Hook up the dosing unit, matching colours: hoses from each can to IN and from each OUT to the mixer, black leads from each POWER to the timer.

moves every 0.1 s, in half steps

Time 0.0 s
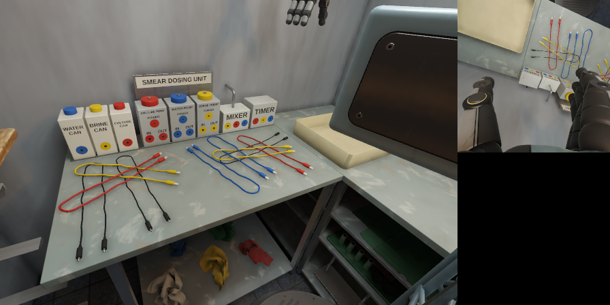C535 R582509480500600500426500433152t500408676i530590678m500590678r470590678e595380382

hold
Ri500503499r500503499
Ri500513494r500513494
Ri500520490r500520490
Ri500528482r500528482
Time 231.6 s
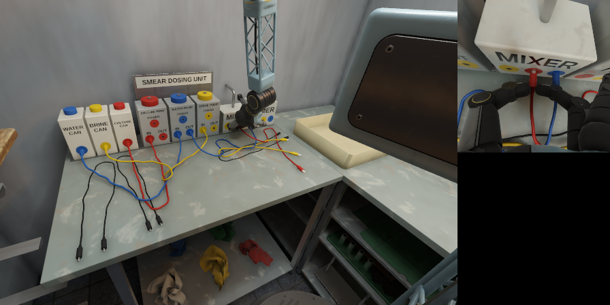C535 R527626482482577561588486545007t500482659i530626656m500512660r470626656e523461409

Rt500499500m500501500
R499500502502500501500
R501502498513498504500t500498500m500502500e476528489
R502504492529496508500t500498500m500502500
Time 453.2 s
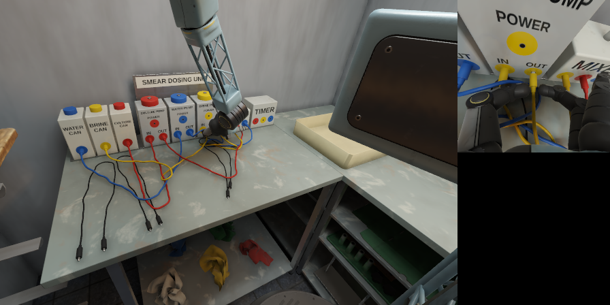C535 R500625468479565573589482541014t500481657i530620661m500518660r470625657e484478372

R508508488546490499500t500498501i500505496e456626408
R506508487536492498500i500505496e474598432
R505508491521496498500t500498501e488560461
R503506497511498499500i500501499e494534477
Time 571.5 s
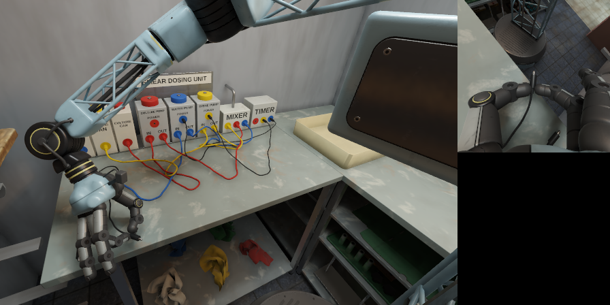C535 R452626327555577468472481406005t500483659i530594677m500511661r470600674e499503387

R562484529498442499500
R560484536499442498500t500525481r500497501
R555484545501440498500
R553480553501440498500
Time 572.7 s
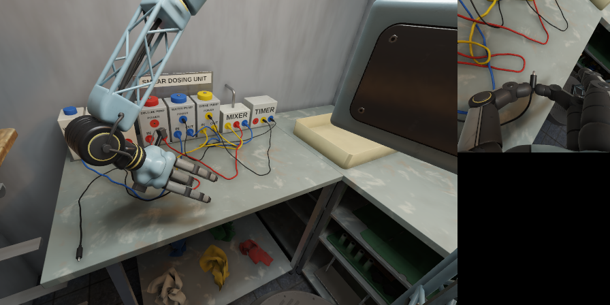C535 R478613368546575547586475457005t500483659i530594677m500511661r470595676e499474391

R474478576499442496500
R471478579499444496500
R465480584499446496500e519452512
R465482585499450498500e525458516
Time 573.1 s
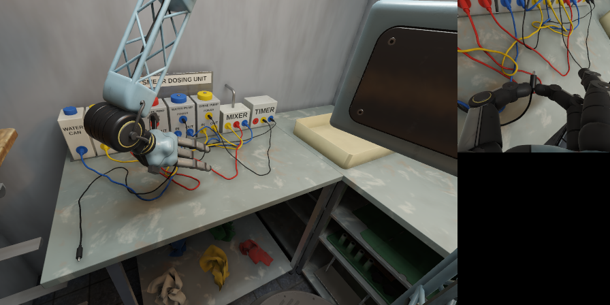C535 R472609383528575560595471492005t500483659i530594677m500511661r470595676e501464392

R462484587501456498500e526464518
R458486588501462498500
R458492588499468498500
R456496587498472499500
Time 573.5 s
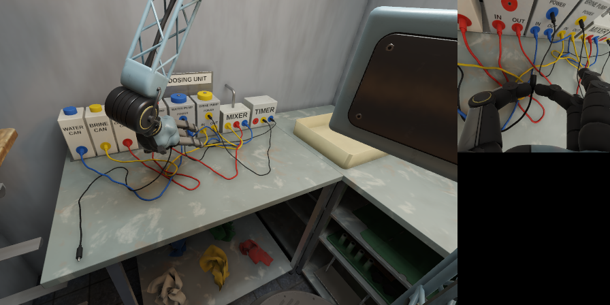C535 R462606405508575566592468524005t500483659i530594677m500511661r470595676e507457396

R452498586499478502500
R449502583499482502500
R445506580498486501500
R445508575498488501500e509518511
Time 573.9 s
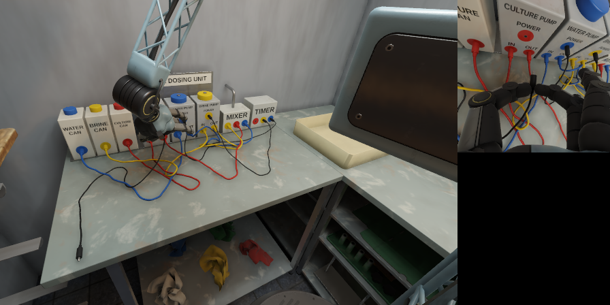C535 R450607423499575566587468538005t500483659i530594677m500511661r470595676e509456398

R452506565498492501500e506518508
R463504549e503516505
R476502533498500499500e503516505
R489502518498500499500e501508502
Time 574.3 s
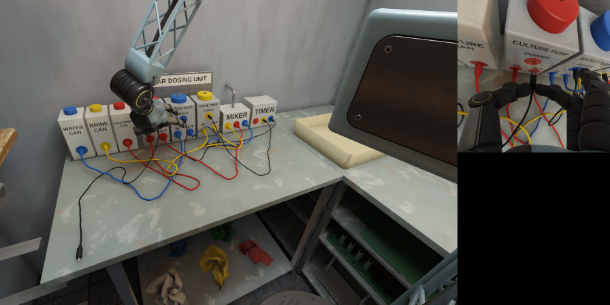C535 R442608434498576564586468541005t500483659i530594677m500511661r470595676e510460399

Rt500522483i500498501m500467473r500498501e503502503
R499498502t500519486i500494502m500471478r500492503
R500500500t500516489i500493503m500475483r500491504
Rt500513491i500495502m500480487r500494502
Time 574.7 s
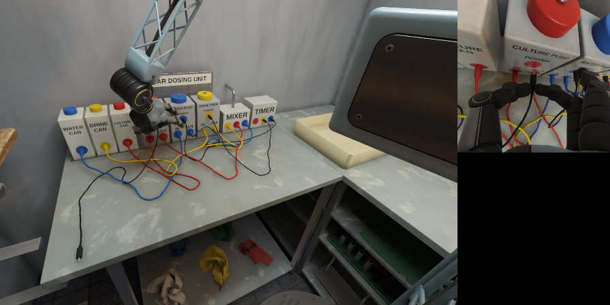C535 R441608435497577564586469541005t500483659i530590678m500511661r470589678e510460400

Ri500501500m500481488r500501500
Ri500518492r500519491
Ri500523488r500523488
Ri500523487r500523487
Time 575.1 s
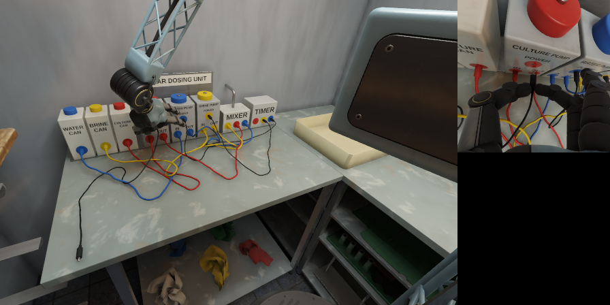C535 R441608435497577564586469541005t500483659i530602673m500511661r470601673e510461400

Ri500521485r500522485
Ri500517486
Rr500512490
hold
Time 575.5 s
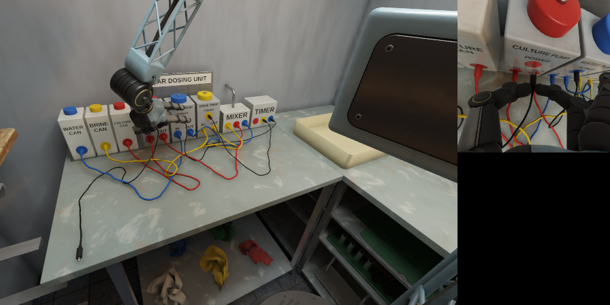C535 R441608435497577564586469541005t500483658i530624658m500511661r470623659e510461400

hold
hold
hold
R494500505497502503500
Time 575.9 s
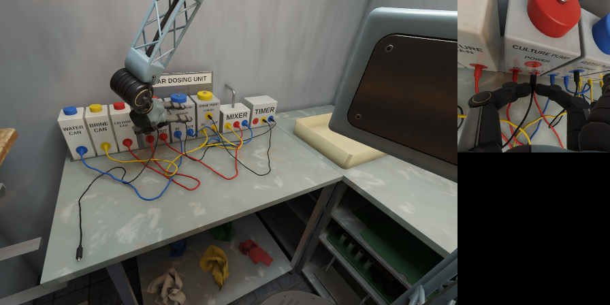C535 R441608435497577564586469541005t500483658i530626655m500511661r470626655e510461400

R491502510492504506500
R492502512
R494500513
R493500508
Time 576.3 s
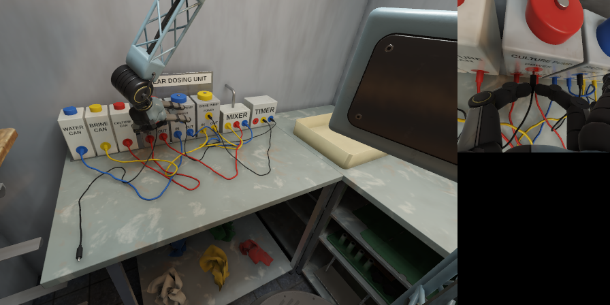C535 R439608438496579561587472541005t500483658i530626655m500511661r470626655e512461401

R496500507
R498498506
R498498506
hold
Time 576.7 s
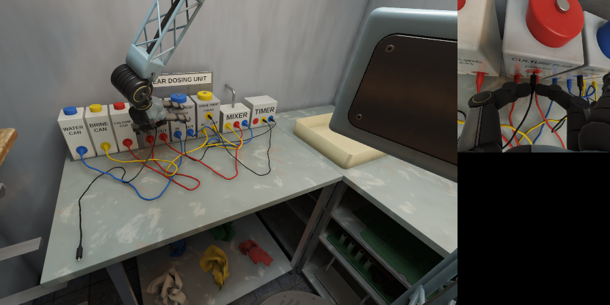C535 R439608438496579561587473541005t500483658i530626655m500511661r470626655e512462401

hold
hold
R500498508
R499498510
R499496512
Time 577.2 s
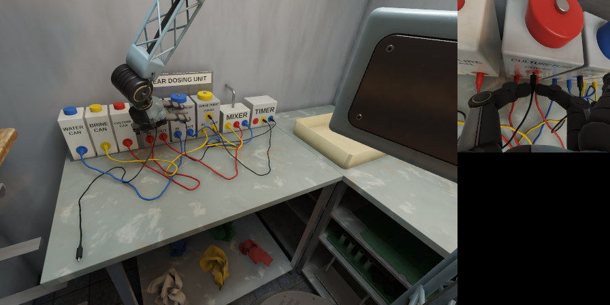C535 R439608438496579561587473541005t500483658i530626655m500512661r470626655e512462401

R498498514
R498498514
R499500510
hold
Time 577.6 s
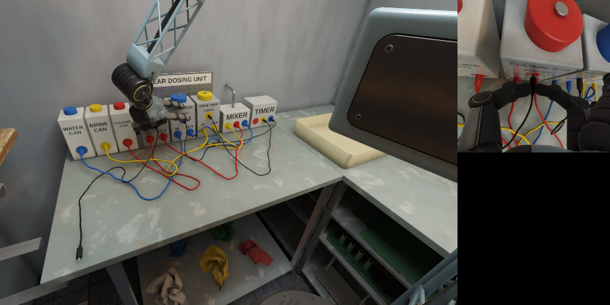C535 R439608440496579561587473541005t500484658i530626655m500512661r470626655e512462401

hold
hold
R498498508500502500500
R498496508500504500500
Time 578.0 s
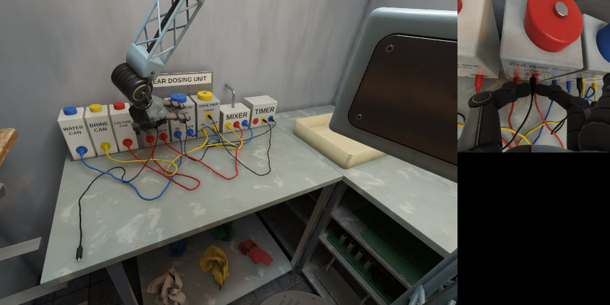C535 R439608440497579561587473540005t500484658i530626655m500512661r470626655e512462401

R497498510502506501500
R497500510502506501500
hold
R497498510
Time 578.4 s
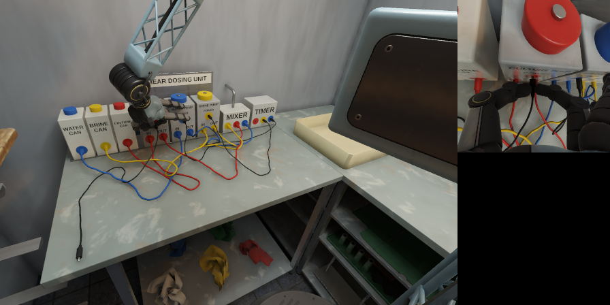C535 R438608440498579561589473537005t500484658i530626655m500512661r470626655e512463401

hold
R498498508
hold
hold
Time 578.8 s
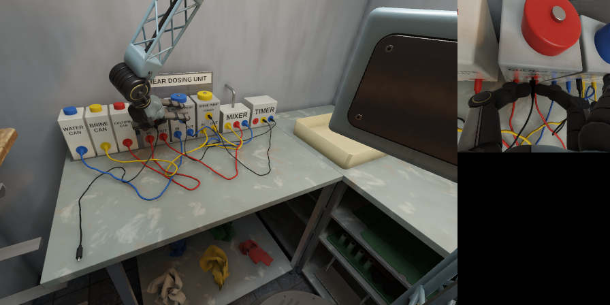C535 R438608441499579561589473537005t500484658i530626655m500512662r470626655e512463401

hold
Ri500497503
Ri500493507
Ri500492507
Rt500510494i500494506m500485491
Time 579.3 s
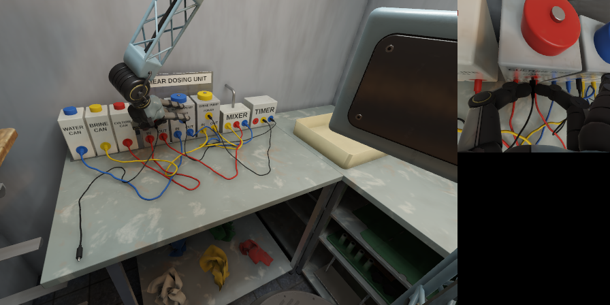C535 R438608441499579562589472537005t500484658i530624657m500512662r470626655e511463401

R501500502t500503498i500499500m500495497
Rt500499500i500502498m500501500
Ri500495504
R502500501502498501500t500499500i500502497
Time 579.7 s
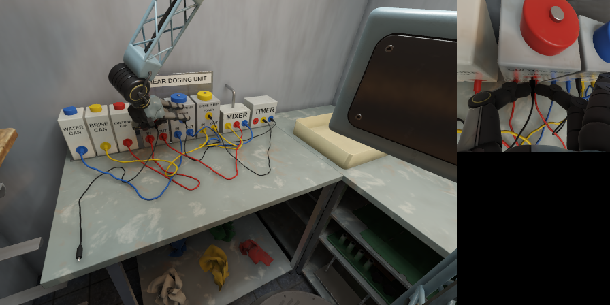C535 R438608441499578562589472536006t500483658i530622659m500512662r470626655e511463401

R504504495513492504500t500498500m500502500
R507508490527484506500t500496500m500504500
R511508484539482509500t500495500i500505494m500505500
R510508480545480511500t500498500i500501499m500505499r500500501
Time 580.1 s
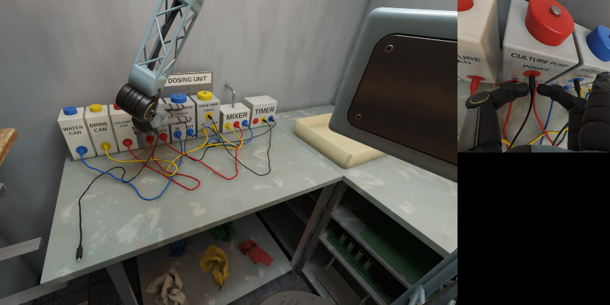C535 R440609439488562577587468539014t500479658i530621660m500516662r470626655e507465397

R509512482543482510500t500501500i500502498m500502499r500499501
R506512485535486510500
R505510491521492506500i500503497
R503506497510496503500i500503497
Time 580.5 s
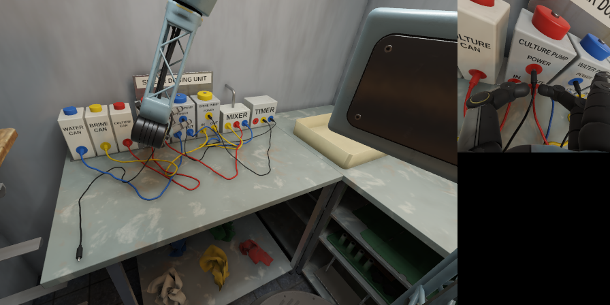C535 R441610437478544587585465540014t500480658i530618663m500517661r470625656e500473392

Ri500503497
R501502498502500501500i500503497
Rr500500501
Ri500505496
